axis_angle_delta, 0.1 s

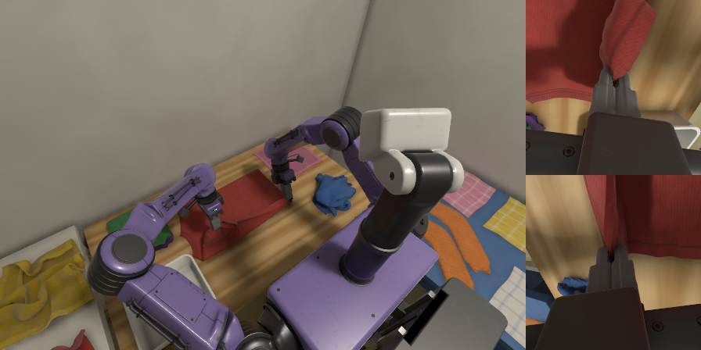R 446 -201 54, -43 0 -90, 90 0 -43, 5. L 471 116 108, -20 0 -98, -98 0 20, 4. Base. Camera 3 276 865, 54 -42 -73, -60 -80 1

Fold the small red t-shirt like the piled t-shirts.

right position: 0.8 0.1 -0.7; rotation: 0.00 1.00 0.00 5.9; gripper: 0.6
left position: 3.1 0.0 -2.5; rotation: 0.04 1.00 0.00 3.2; gripper: 0.6
base: 0.0 0.0 0.0
